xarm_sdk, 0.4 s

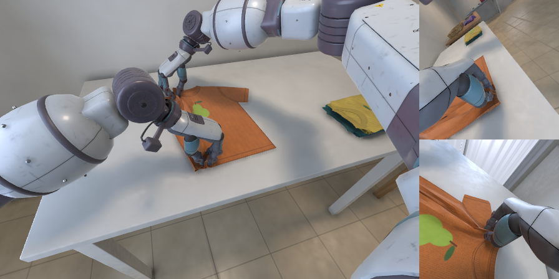R 885 -248 820, 0 0 -100, 16 99 0, 0, tips 23 50 151, 31 70 154, 6 71 153. L 526 -185 820, -1 -1 -100, 16 99 -1, 0, tips 21 -52 151, 29 -70 154, 5 -66 152. Base. Head -30 46. Camera 248 -40 1222, 60 -35 -72, -50 -86 0
right.set_servo_cartesian([884.5, -247.5, 820.5, -180.0, -0.1, 170.8])
right.set_gripper_position(2)
right.move_thumb(23.2, 49.9, 151.4)
right.move_index(31.0, 70.4, 153.8)
right.move_middle(6.0, 70.9, 153.2)
left.set_servo_cartesian([525.7, -185.1, 820.4, -179.5, -0.2, 170.9])
left.set_gripper_position(0)
left.move_thumb(21.1, -52.0, 150.7)
left.move_index(29.0, -69.9, 153.8)
left.move_middle(5.5, -65.6, 152.0)
base.move(0.0, 0.0, 0.0)
head.move(-30.1, 45.9)

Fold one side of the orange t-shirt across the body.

right.set_servo_cartesian([883.9, -248.7, 821.6, -179.8, -0.2, 170.8])
right.set_gripper_position(0)
right.move_thumb(26.1, 79.0, 138.3)
right.move_index(29.1, 49.4, 144.9)
right.move_middle(6.6, 61.1, 149.3)
left.set_servo_cartesian([526.1, -185.0, 822.8, -179.8, -0.3, 170.9])
left.move_thumb(25.4, -78.9, 138.8)
left.move_index(29.0, -47.5, 144.9)
left.move_middle(6.1, -59.2, 148.9)
